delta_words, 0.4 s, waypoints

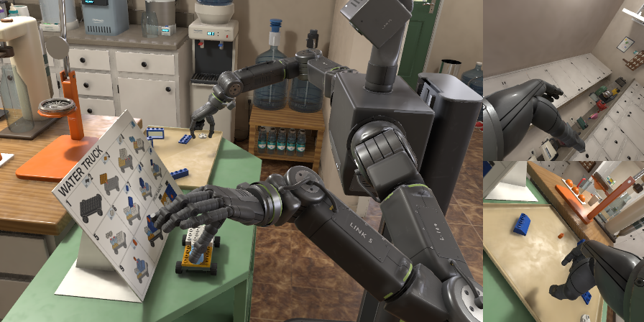R -112 609 1315, 0 100 -1, -98 0 -17, 27, tips 12 12 104, 13 66 105, 5 37 62, -8 34 55, -18 33 50. L -68 352 437, -69 50 -52, 40 87 30, 81, tips 13 10 103, 18 -89 104, 3 -90 105, -11 -90 102, -24 -88 86. Base. Camera 690, 2 47 88, 100 -4 0

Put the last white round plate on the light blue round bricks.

R left 10 down 29 away 147 cw 8 close 1t500500500i500500500m500500499r500500500l500500500 L right 0t500500500i500500500m500500500r500500500 B500500500
